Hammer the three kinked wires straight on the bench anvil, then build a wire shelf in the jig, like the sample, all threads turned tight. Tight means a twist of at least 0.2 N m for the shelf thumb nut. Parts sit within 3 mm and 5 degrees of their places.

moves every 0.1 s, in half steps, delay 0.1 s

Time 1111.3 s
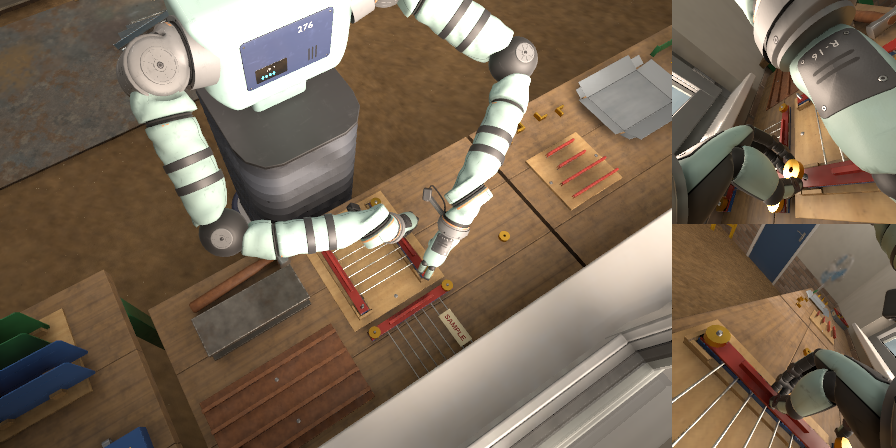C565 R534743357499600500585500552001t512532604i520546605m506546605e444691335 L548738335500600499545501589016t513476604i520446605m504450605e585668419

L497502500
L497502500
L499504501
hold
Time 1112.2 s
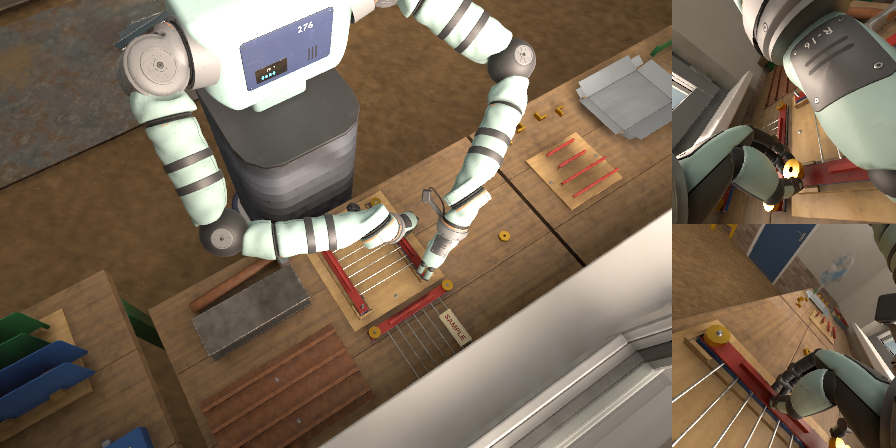C565 R534743357499600500585500552001t512532604i520546605m506546605e444691335 L548739335500600500545500589015t513476604i520446605m504450605e584669419

L497512500500504500500
L499508501500526500500
L500502503501550499500
L499498501501560499500
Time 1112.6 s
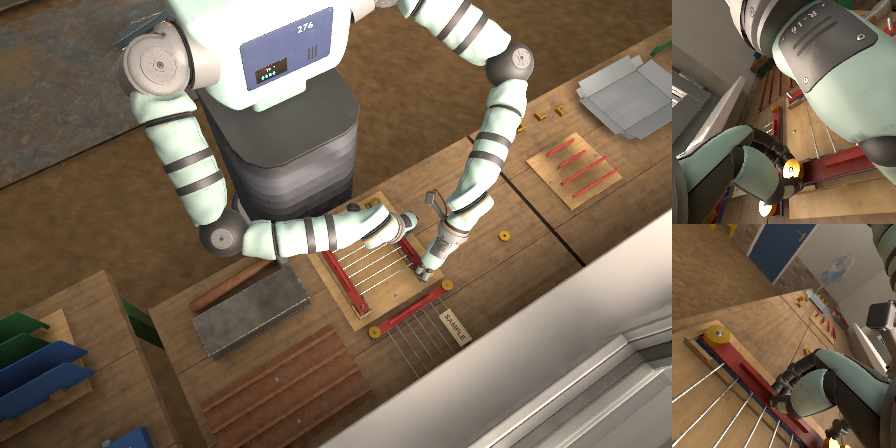C565 R534743357499600500585500552001t512533604i520546605m506546605e444691335 L548742335501600500561499579015t514476604i520445605m504450605e583670417

L499498501500564500500t501477491i497516494
L499498501499566501500
L497498503500560500500
L497496503500536500500
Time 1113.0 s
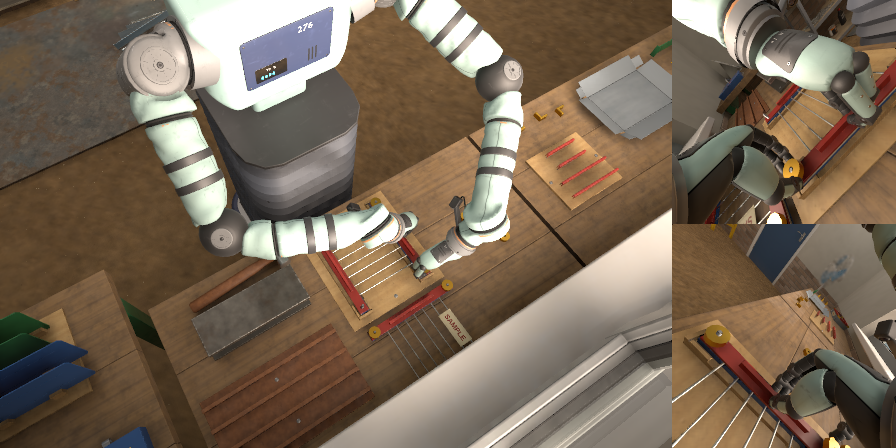C565 R534743357499600500585500552001t512533604i520546605m506546605e444691335 L548742335500600500589500546016t514476604i519445605m504450605e579674413

hold
L500498503500502497500
hold
hold
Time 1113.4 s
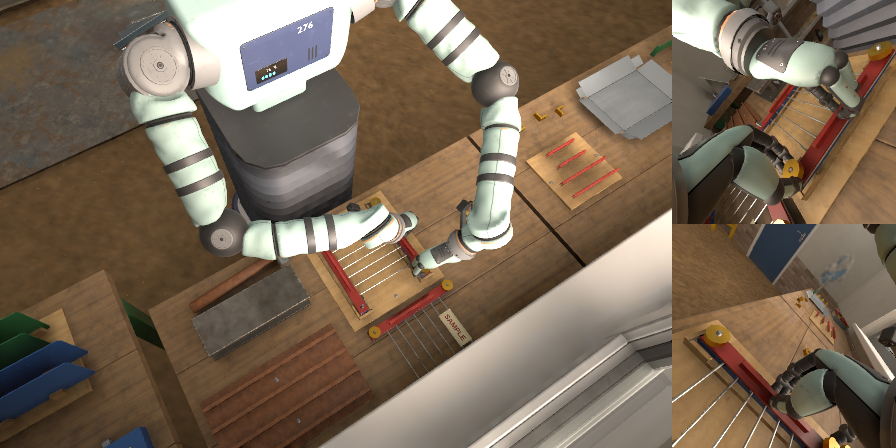C565 R534743357499600500585500552001t512533604i520546605m506546605e444691335 L548742335500600500593500537016t514476604i519445605m504450605e576674410

hold
hold
hold
Lt500488497i500508498m500504498
Lt501500500i500501500m500501500
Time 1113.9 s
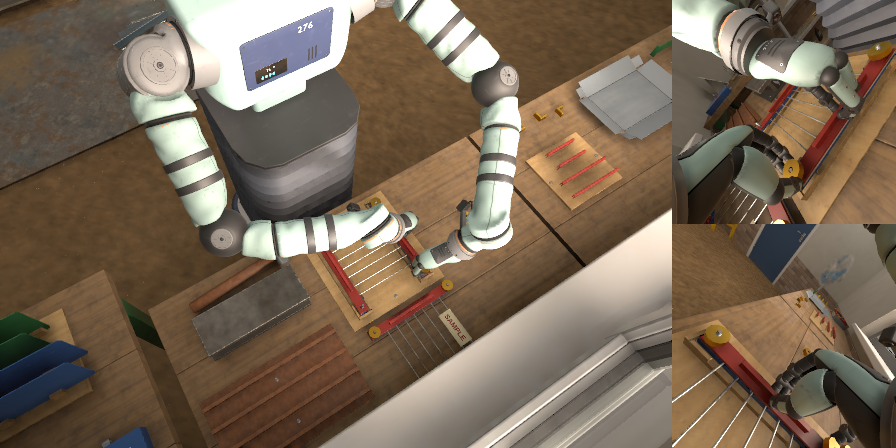C565 R534743357500600500585500552001t512533604i520546605m506546605e444691335 L548742335500600500593500537016t514476604i519445605m504450605e576674410

Lt500501500i500499500m500499500
Lt500501500i499498500m500498500
Lt500501500i499498500m500498500
Lt500502500i500498500m500498500
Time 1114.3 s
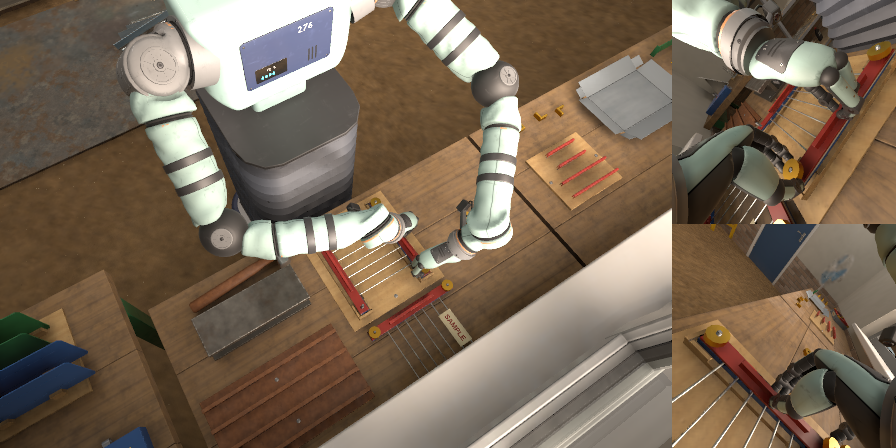C565 R534743357500600500585500552001t512533604i520546605m506546605e444691335 L548742335500600500593500537021t514478604i519442606m504447605e576674410

Lt499508500i500492500m500488500
Rt503518493i498491496m498491495 Lt499513500i501487500m501481499
Lt499515500i501485500m501481499
Li501491500m501489500
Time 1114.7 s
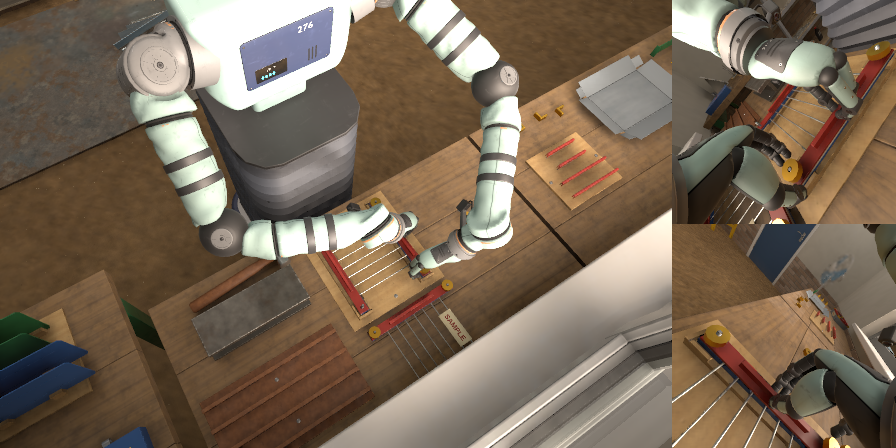C565 R534743357499600500585500552001t512533604i520546605m504546605e444691335 L548742335500600500593500537047t513489604i519430606m505430605e576674410

Rt504518493m500492496 Lm501497500
hold
hold
hold
L492496500
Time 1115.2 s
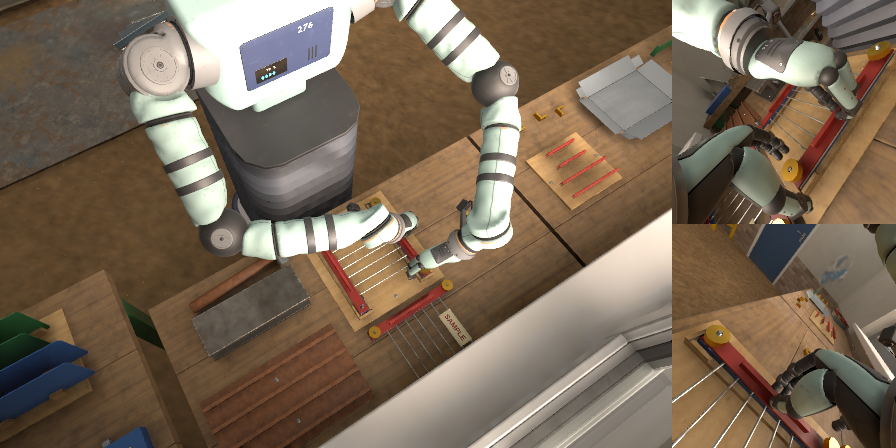C565 R534743357499600500585500552001t512533604i520546605m504546605e444691335 L548742335501600500593500537056t512495604i520426606m506426605e576674410

L480496496
L476498492
L481498488
L487496480501490501500
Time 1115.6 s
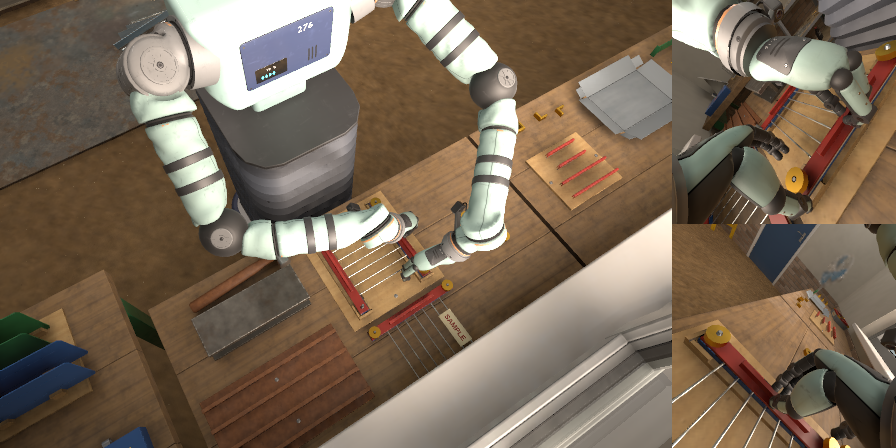C565 R534743357499600500585500552001t512533604i520546605m504546605e444691335 L544742334500600500593500537056t512495604i520426606m506426605e575674409

L487496471500476500500
L481496474500476500500
L477496483500488500500t501497500
L472498496t502496501
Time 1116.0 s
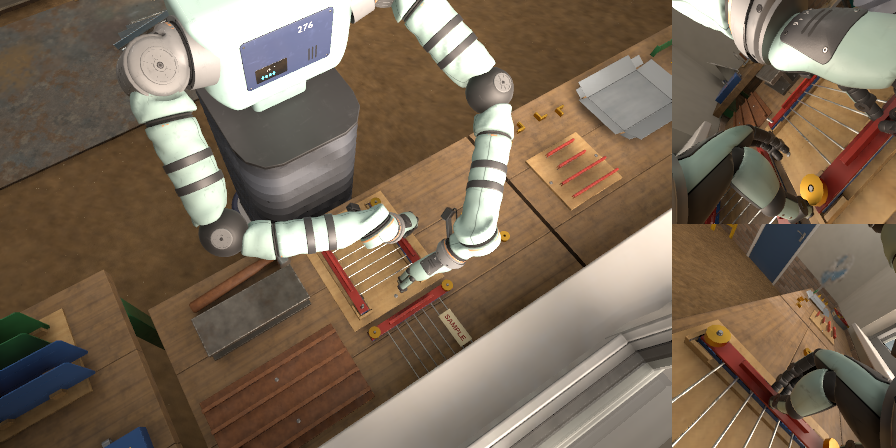C565 R534743357499600500585500552001t512533604i520546605m504546605e444691335 L541742328500600501587499549060t510498604i520426606m506426605e572674405

L470498508t503495501
L476498522t506494501
Rt502518493 L486498529t509495501e518494516
L499498531t513498501
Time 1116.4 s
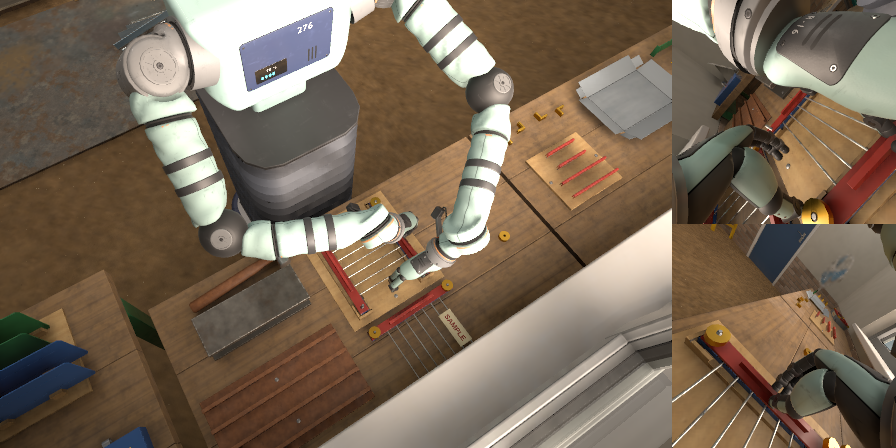C565 R534743357500600501585500552001t512533604i520546605m504546605e444691335 L536741331500600500587500549050t506489604i520426606m506426605e574674407

L513500529t513504501
L522500521t509507500
L528500510t504509500
L527498497t499509499
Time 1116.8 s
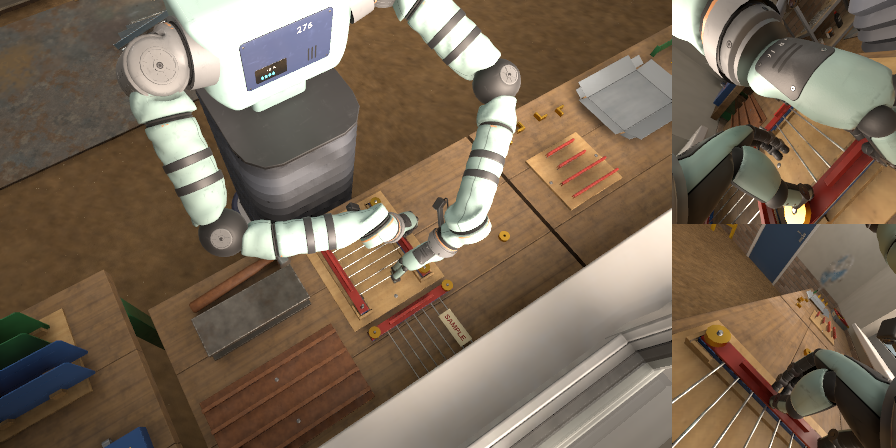C565 R534743357500600500585500552001t512533604i520546605m504546605e444691335 L540742335500600500587500549053t520492605i520426606m506426605e577673410

L521498484t498506499
L511498476t496504500
L498498474t495501500
L487496477t494498500
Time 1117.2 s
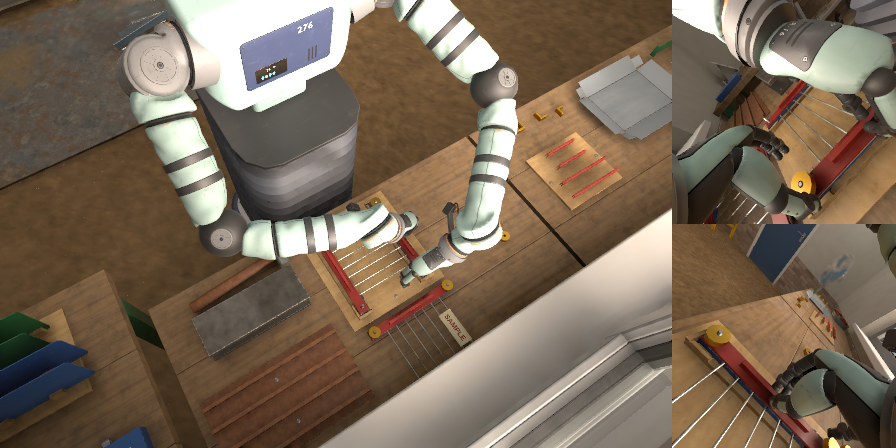C565 R534743357499600500585500552001t512533604i520546605m504546605e444691335 L543742330500600501587500549062t518501604i520426606m506426605e574674407

L477496483t494496500
L471496494t495494500
L470496506t499494500
L474498516t502494501
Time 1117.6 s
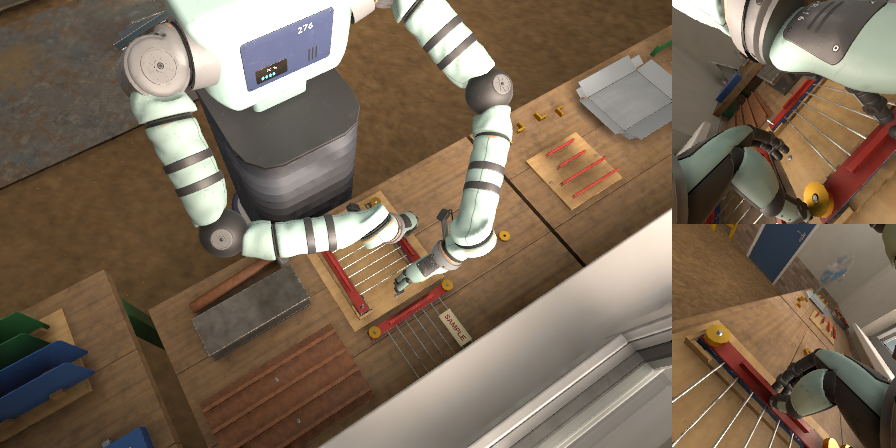C565 R534743357499600500585500552001t512533604i520546605m504546605e444691335 L539742328500600501587499549060t507499604i520426606m506426605e572674405

L482498525t506494501
Rt501517493i498490496 L494498532t510496501
L507500531500498500500t512500501
L519500524t511506501
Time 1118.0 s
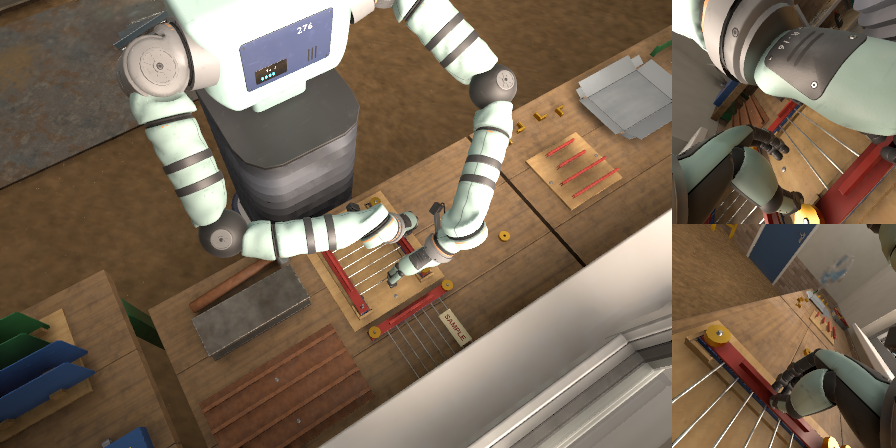C565 R534743357500600500585500552001t512533604i520546605m504547605e444691335 L537741333500600500587500549046t510485604i520426606m506426605e576674409

L526502514t508510501
L530500503t503512500
L526500490t498512500
L517500480t496510500
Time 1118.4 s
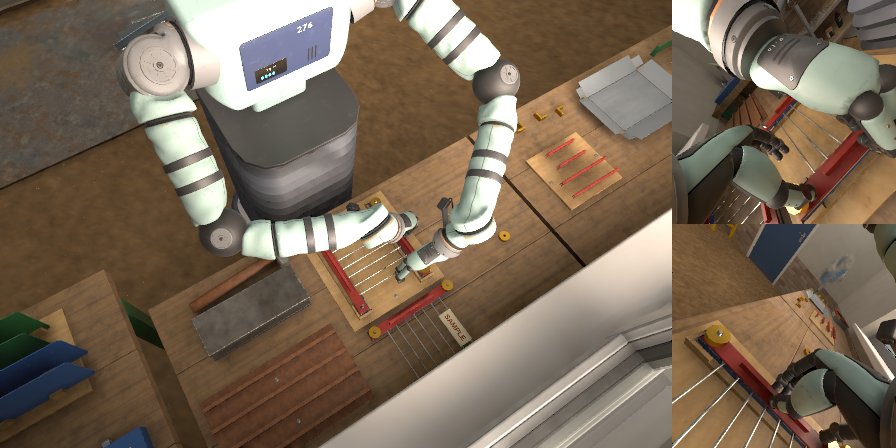C565 R534743357500600500585500552001t512533604i520546605m504546605e444691335 L542742334500600500587500550053t522492605i520426606m506426605e577674411

L504498475t495507500
L491496476t494502500
L480496481t493498500
L472496490t493494500e488496484
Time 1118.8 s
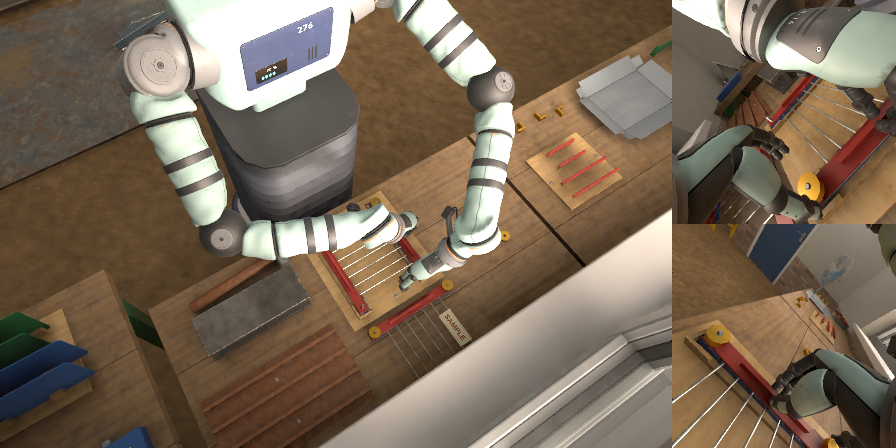C565 R534743357499600500585500552001t512533604i520546605m504546605e444691335 L542742329500600500587500550065t517504604i520426606m506426605e574675407

L469496501t495491500e496494493
L471496513t500490500
L479498524t505491501
L490498531t509494501
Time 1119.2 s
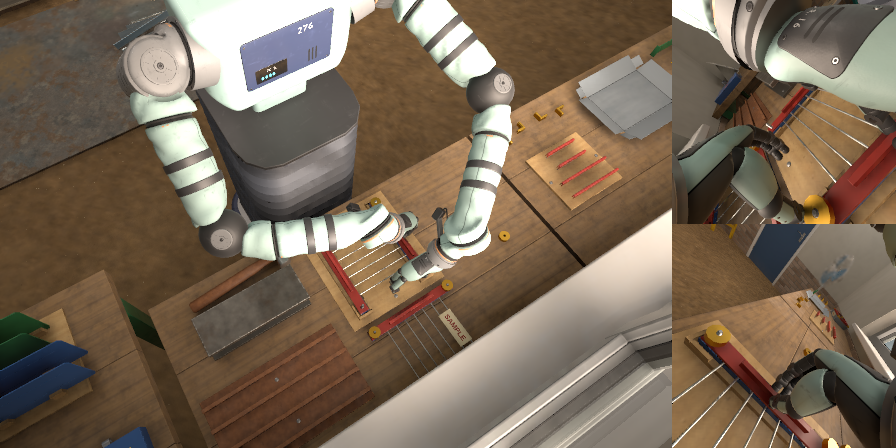C565 R534743357499600501585500552001t512533604i520546605m504546605e444691335 L537742330500600500587500549055t501494603i520426606m506426605e574674406

L503500533t513497502
L517500528t513503501
L526502517t511508501
L525502507t507512501
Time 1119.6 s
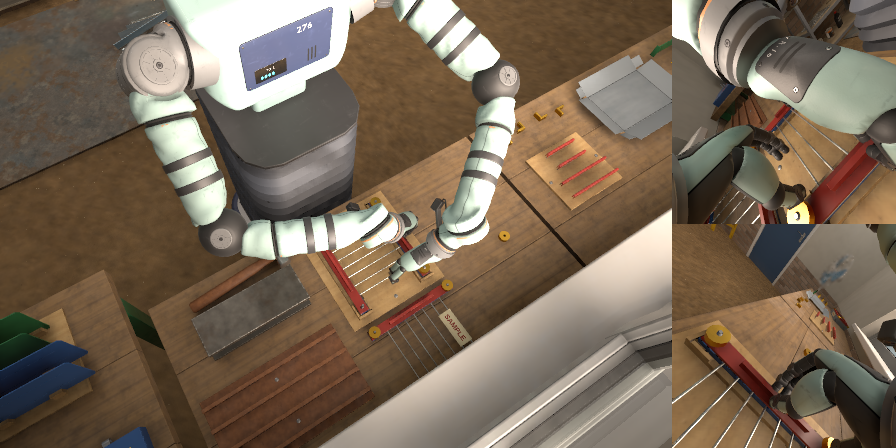C565 R534743357500600500585500552001t512533604i520546605m504546605e444691335 L539742335500600500587500549045t517484604i520426606m506426605e577674410

L514500504t501514500
Lt497512500
Lt496509499
Lt494501500
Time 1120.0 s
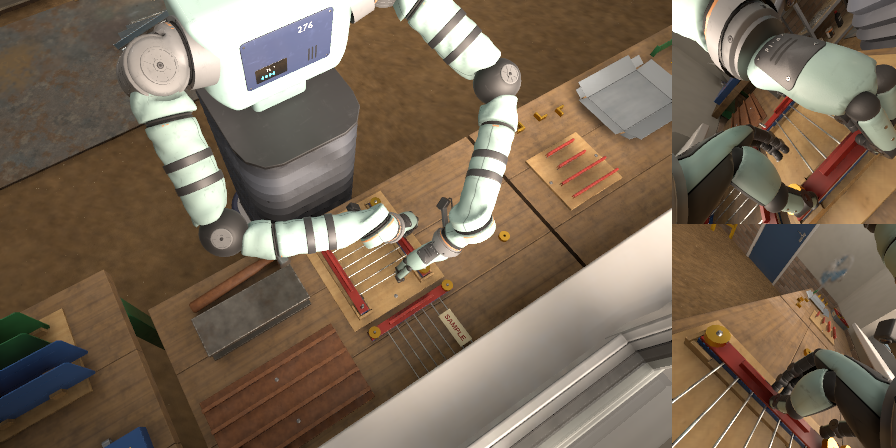C565 R534743357499600500585500552001t512533604i520546605m504546605e444691335 L541742335500600500587500550059t519498604i520426606m506426605e577674411

Lt495497500
hold
Lt498496500
hold
Rt500517493m500491495 L503498497t498496500
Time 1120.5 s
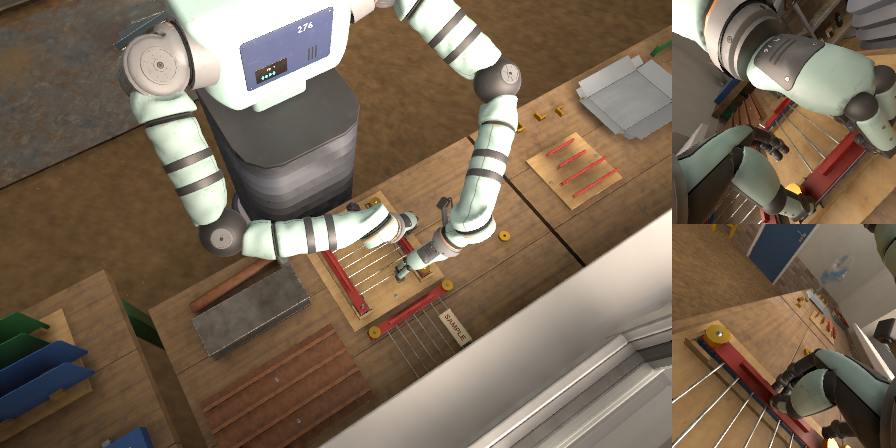C565 R534743357499600500585500552001t512533604i520546605m504546605e444691335 L541742335500600500587500550058t514497604i520426606m506426605e577674411

L510498491t497496500
L511496482499502501500
L506496473t496497500
L494498473t495496500
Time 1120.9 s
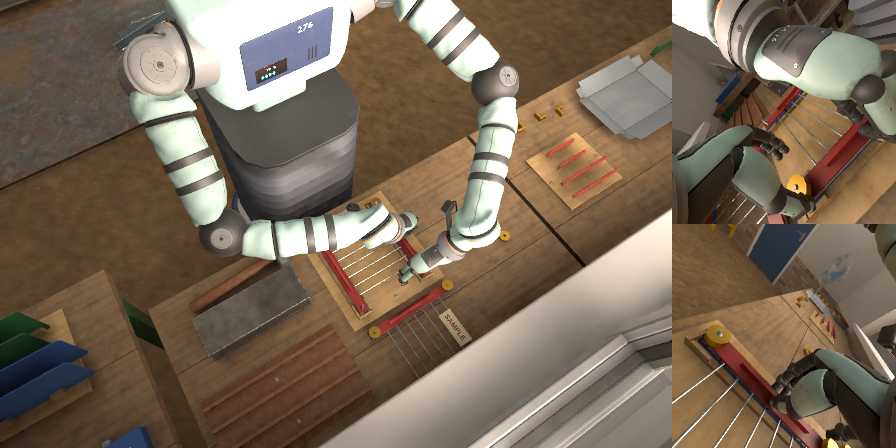C565 R534743357499600500585500552001t512533604i520546605m505546604e444691335 L543742332499600500587500549059t514498604i520426606m506426605e575674408

L481498476t496494500
L474496486t498492501
L469496499
L471496510t503493501
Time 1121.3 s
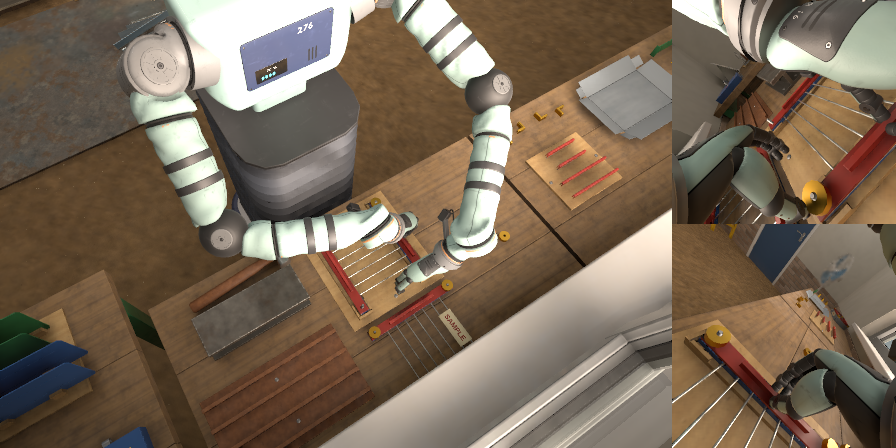C565 R534743357499600500585500552001t512533604i520546605m505546604e444691335 L540742328500600500587500549057t507496604i520426606m506426605e572675405

L478496520t506495501
L489498526t508498500
L501498528t508502500e516492518
L513500526t507505500
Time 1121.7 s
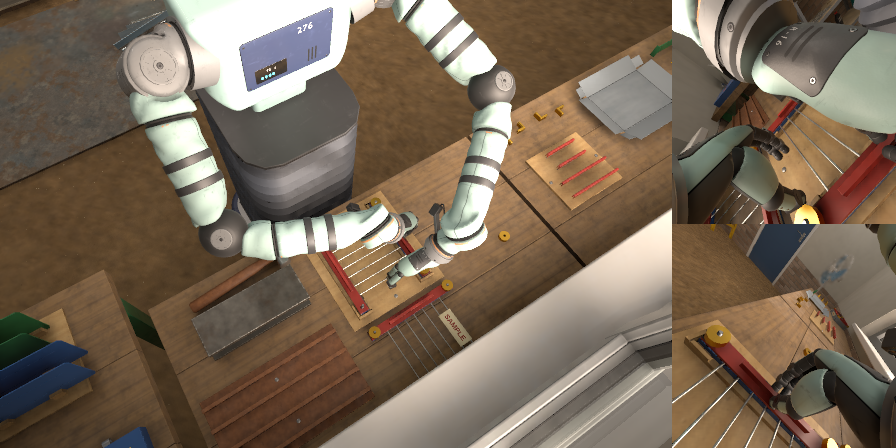C565 R534743357499600500585500552001t512533604i520546605m505546604e444691335 L536742332500600500587500549048t511487605i520426606m506426605e574675407

L522498518t504506500
L525498507t501508500
L524498494t499507500
L518498484t497506500
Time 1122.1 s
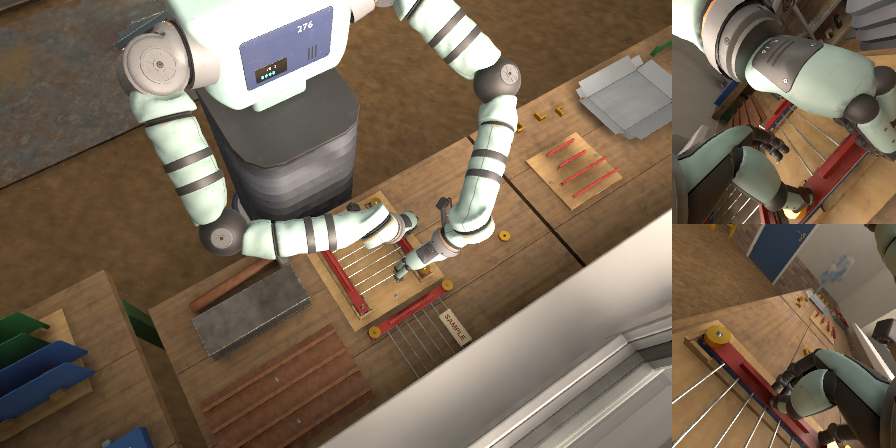C565 R534743357499600500585500552001t511533604i520546605m505546604e444691335 L541742335499600500587501549053t519492605i520426606m506426605e577674411

L511498476t494505500
L500498473t492502500
L486496475t492499500
L477496483t493495500
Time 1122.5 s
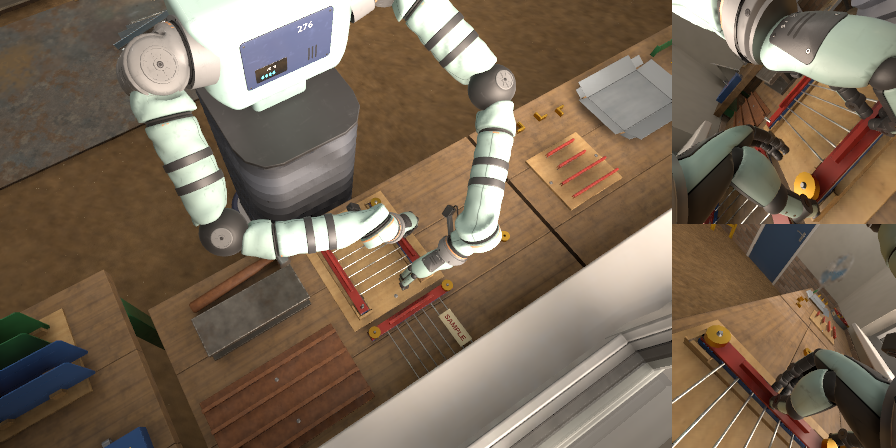C565 R534743357499600500585500552001t512533604i520546605m505546604e444691335 L542742329499600500587500549063t513502604i520426606m506426605e573674406

L469496493t496493500
L469496504t500491500
L472496517t504491501
L483496526t508492501
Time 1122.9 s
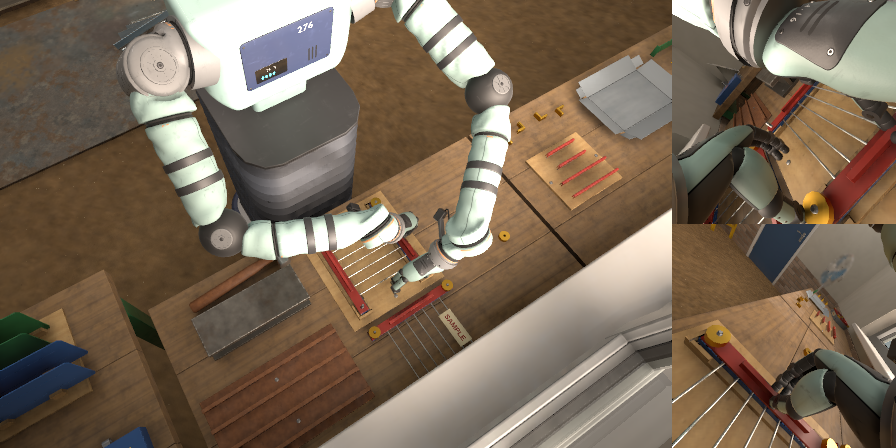C565 R534743357499600501585500552001t512533604i520546605m505546604e444691335 L537742329500600499588500548057t501496603i520426606m506426605e573674406

L494498529t512495501
L507498529t513500501
L520500522t510505501
L526500511t507509501
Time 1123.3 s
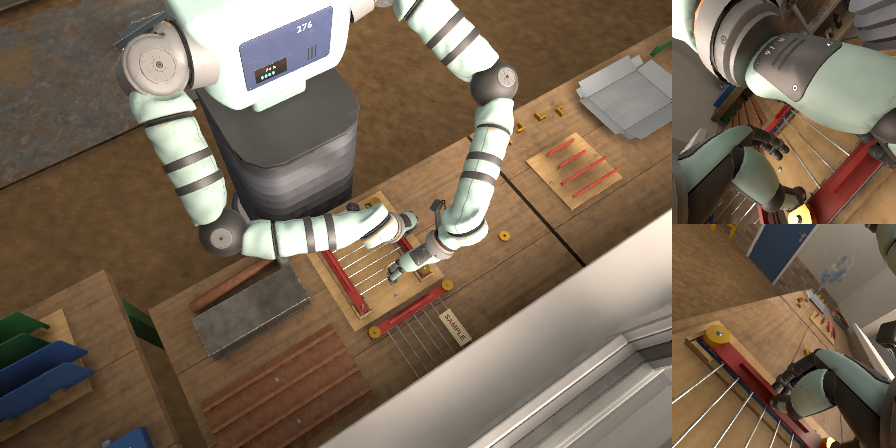C565 R534743357500600500585500552001t512533604i520546605m505546604e444691335 L537742334500600499588501548046t513484604i520426606m506426605e576674409

L528500499t504512501
L525500488t499514500
L514498479t496510500
L510496475t495507500
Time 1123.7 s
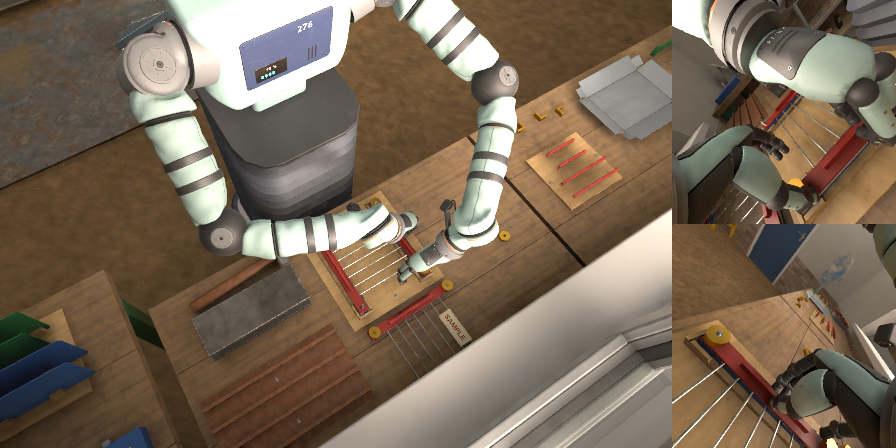C565 R534743357499600500585500552001t512533604i520546605m505546604e444691335 L543743333499600500587501549057t521496604i520426606m506426605e576675410

L509496481t494502500
L512498492500492500500t493498500
L510498502500480500500t495495500e514490509
L510496508500472500500t498495500e520486517
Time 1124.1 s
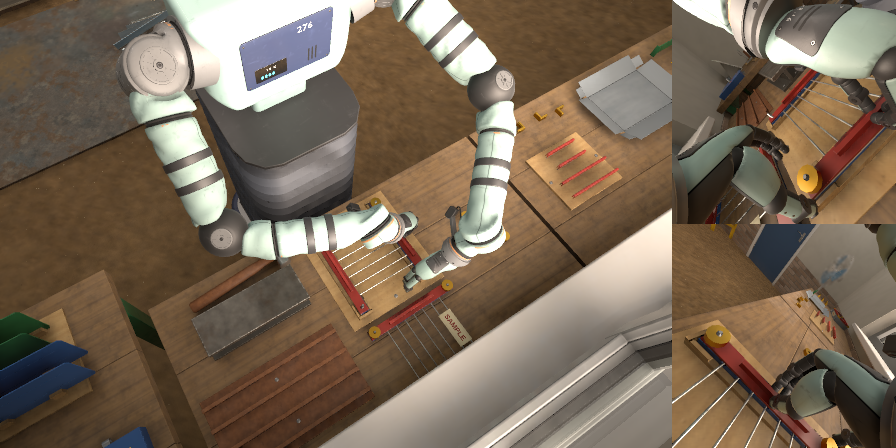C565 R534743357499600500585500552001t512533604i520546605m505546604e444691335 L545743330499600500583501555060t513499604i520426606m506426605e575674408

L509496510500470500500
L507496510500468500500
L504498513501468499500
L501498513501470499500
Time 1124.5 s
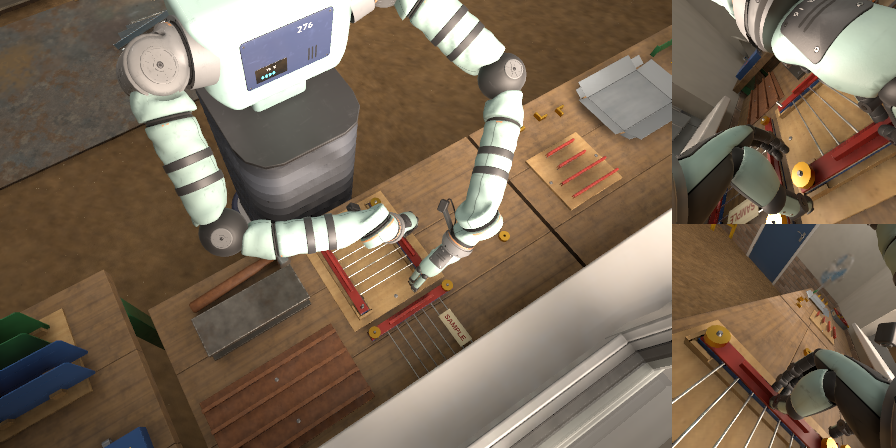C565 R534743357499600500585500552001t512533604i520546605m505546604e444691335 L547743332500600500568500573057t513496604i520426606m506426605e580670413

L501496513500470500500
L499496514500470500500
L494498517500470500500
L494496514500476500500
